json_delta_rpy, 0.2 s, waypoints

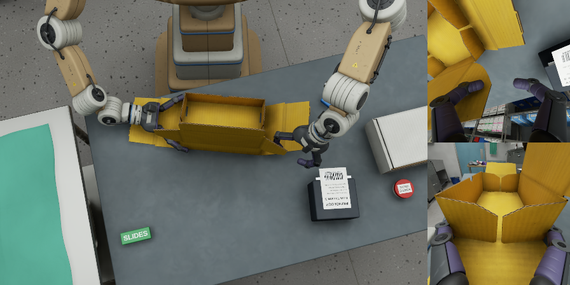R 414 -62 22, 10 97 -23, 99 -10 -1, 126, tips 0 -83 140, 0 87 138. L 552 210 138, 16 -34 -93, 53 82 -21, 48, tips 0 32 130, 0 -32 131. Base. Camera 789 1 1280, -24 1 -97, 3 100 0

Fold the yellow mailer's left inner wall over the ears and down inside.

{"right": {"position": {"x": -1.1, "y": -0.3, "z": 0.0}, "rotation": {"roll": 0.1, "pitch": -0.1, "yaw": 0.4}, "thumb": {"thumb_x": 0.0, "thumb_y": 10.5, "thumb_z": 4.7}, "index": {"index_x": 0.0, "index_y": -17.0, "index_z": 7.8}}, "left": {"position": {"x": 8.3, "y": -2.0, "z": -0.6}, "rotation": {"roll": 0.8, "pitch": -1.5, "yaw": -2.7}, "grip": 0.37, "thumb": {"thumb_x": 0.0, "thumb_y": -0.1, "thumb_z": 0.0}, "index": {"index_x": 0.0, "index_y": 0.0, "index_z": 0.4}}, "base": {"forward": 0.1, "left": 0.2, "turn_left": 0.0}}
